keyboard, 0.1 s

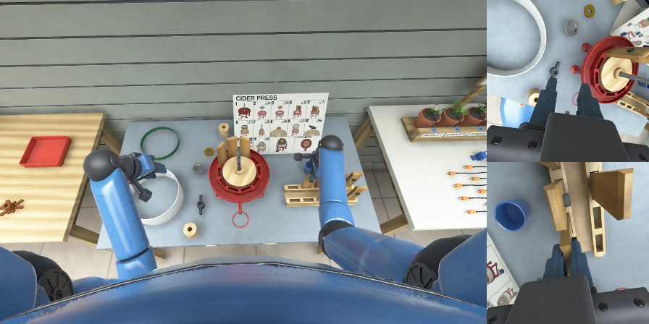R 284 876 415, 0 100 0, 3 0 -100, 11. L -275 681 338, 20 90 38, 89 -33 31, 30. Base. Camera 1029, 0 88 48, 100 0 0

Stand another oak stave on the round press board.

R> r15 w1 q1 x11
